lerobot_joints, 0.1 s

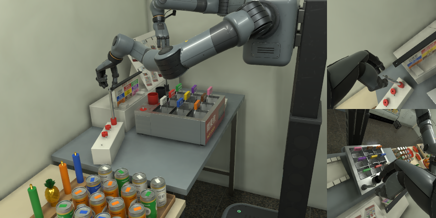R joints 66 55 -51 84 105 -96 -80, 591 -205 362, 12 -19 -97, -52 82 -22, 28, tips 17 25 124, 25 69 125, 6 69 125, -13 40 66. L joints 52 44 -55 86 39 -63 52, 709 160 278, 0 1 -100, -100 3 0, 27, tips 17 -25 123, 26 -69 125, 6 -69 125, -13 -40 66. Torso joints 787. Base. Camera -81 1285 741, 39 -83 -40, -91 -40 -5
{"right_j1.pos": 65.8, "right_j2.pos": 54.7, "right_j3.pos": -51.3, "right_j4.pos": 83.7, "right_j5.pos": 105.4, "right_j6.pos": -95.8, "right_j7.pos": -79.9, "right_grip.pos": 29, "right_thumb_x.pos": 16.6, "right_thumb_y.pos": 24.7, "right_thumb_z.pos": 123.6, "right_index_x.pos": 25.5, "right_index_y.pos": 68.7, "right_index_z.pos": 124.6, "right_middle_x.pos": 5.6, "right_middle_y.pos": 69.1, "right_middle_z.pos": 124.6, "right_ring_x.pos": -13.1, "right_ring_y.pos": 40.4, "right_ring_z.pos": 66.3, "left_j1.pos": 52.4, "left_j2.pos": 43.9, "left_j3.pos": -55.3, "left_j4.pos": 85.6, "left_j5.pos": 38.9, "left_j6.pos": -63.2, "left_j7.pos": 51.5, "left_grip.pos": 29, "left_thumb_x.pos": 16.6, "left_thumb_y.pos": -25.1, "left_thumb_z.pos": 123.1, "left_index_x.pos": 25.5, "left_index_y.pos": -69.1, "left_index_z.pos": 124.6, "left_middle_x.pos": 5.6, "left_middle_y.pos": -68.8, "left_middle_z.pos": 124.8, "left_ring_x.pos": -13.1, "left_ring_y.pos": -40.1, "left_ring_z.pos": 66.3, "t1.pos": 787.5, "forward.pos": 0.0, "left.pos": 0.0, "turn_left.pos": 0.0}

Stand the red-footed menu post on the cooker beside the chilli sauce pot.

{"right_j1.pos": 65.8, "right_j2.pos": 54.7, "right_j3.pos": -51.3, "right_j4.pos": 83.8, "right_j5.pos": 105.4, "right_j6.pos": -95.8, "right_j7.pos": -79.8, "right_grip.pos": 29, "right_thumb_x.pos": 16.5, "right_thumb_y.pos": 25.0, "right_thumb_z.pos": 123.6, "right_index_x.pos": 25.7, "right_index_y.pos": 68.3, "right_index_z.pos": 124.6, "right_middle_x.pos": 5.6, "right_middle_y.pos": 69.2, "right_middle_z.pos": 124.5, "right_ring_x.pos": -13.3, "right_ring_y.pos": 40.0, "right_ring_z.pos": 66.0, "left_j1.pos": 50.9, "left_j2.pos": 42.8, "left_j3.pos": -56.1, "left_j4.pos": 84.0, "left_j5.pos": 37.1, "left_j6.pos": -61.0, "left_j7.pos": 52.0, "left_grip.pos": 23, "left_thumb_x.pos": 16.6, "left_thumb_y.pos": -27.6, "left_thumb_z.pos": 124.1, "left_index_x.pos": 25.5, "left_index_y.pos": -65.1, "left_index_z.pos": 124.6, "left_middle_x.pos": 5.6, "left_middle_y.pos": -64.8, "left_middle_z.pos": 124.8, "left_ring_x.pos": -13.3, "left_ring_y.pos": -40.0, "left_ring_z.pos": 66.4, "t1.pos": 787.5, "forward.pos": 0.0, "left.pos": 0.0, "turn_left.pos": 0.0}
